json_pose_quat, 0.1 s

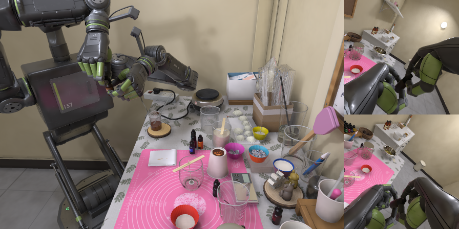R 406 13 319, -1 0 -100, 75 -67 -1, 5, tips 15 32 107, 18 59 108, 7 45 63, -10 43 56, -22 42 51. L 404 8 293, -26 -91 -34, -96 27 0, 5, tips 17 -33 105, 18 -61 108, 6 -45 63, -10 -43 56, -22 -42 51. Camera 1001 -206 550, -70 52 -49, 62 78 -7
{"right": {"position": [0.406, 0.013, 0.319], "rotation": [0.003, -0.913, -0.409, 0.003], "gripper": 0.005, "thumb": [0.015, 0.032, 0.107], "index": [0.018, 0.059, 0.108], "middle": [0.007, 0.045, 0.063], "ring": [-0.010, 0.043, 0.056], "little": [-0.022, 0.042, 0.051]}, "left": {"position": [0.404, 0.008, 0.293], "rotation": [0.460, 0.495, -0.651, 0.347], "gripper": 0.005, "thumb": [0.017, -0.033, 0.105], "index": [0.018, -0.061, 0.108], "middle": [0.006, -0.045, 0.063], "ring": [-0.010, -0.043, 0.056], "little": [-0.022, -0.042, 0.051]}}

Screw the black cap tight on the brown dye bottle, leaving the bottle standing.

{"right": {"position": [0.407, 0.013, 0.319], "rotation": [0.003, -0.917, -0.399, 0.003], "gripper": 0.000, "thumb": [0.021, 0.050, 0.096], "index": [0.022, 0.042, 0.098], "little": [-0.021, 0.042, 0.051]}, "left": {"rotation": [0.459, 0.496, -0.650, 0.348], "gripper": 0.000, "thumb": [0.019, -0.047, 0.099], "index": [0.022, -0.044, 0.096], "ring": [-0.010, -0.044, 0.056], "little": [-0.021, -0.041, 0.051]}}
